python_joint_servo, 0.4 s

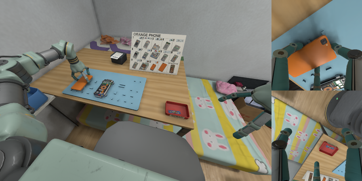R joints 113 67 -86 130 -113 130 109, 334 -307 198, 0 0 -100, 0 100 0, 142, tips 0 -82 147, 71 41 147, -71 41 147. L joints 92 64 -98 67 -117 98 -27, 521 547 31, 5 0 -100, 100 1 5, 88, tips 0 53 147, 45 -25 146, -45 -25 147. Torso joints 248. Base. Camera 101 21 501, 64 17 -75, 26 -97 0
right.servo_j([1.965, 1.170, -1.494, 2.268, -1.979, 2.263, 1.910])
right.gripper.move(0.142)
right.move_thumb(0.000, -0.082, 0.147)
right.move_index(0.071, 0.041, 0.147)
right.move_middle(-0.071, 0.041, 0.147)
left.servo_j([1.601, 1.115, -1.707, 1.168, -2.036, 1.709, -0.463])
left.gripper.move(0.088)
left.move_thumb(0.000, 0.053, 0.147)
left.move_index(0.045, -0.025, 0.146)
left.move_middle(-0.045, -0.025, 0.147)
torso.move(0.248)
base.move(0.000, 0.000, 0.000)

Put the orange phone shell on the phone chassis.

left.servo_j([1.643, 1.119, -1.702, 1.333, -2.077, 1.762, -0.325])
left.gripper.move(0.073)
left.move_thumb(0.000, 0.039, 0.145)
left.move_index(0.023, -0.014, 0.143)
left.move_middle(-0.023, -0.015, 0.143)
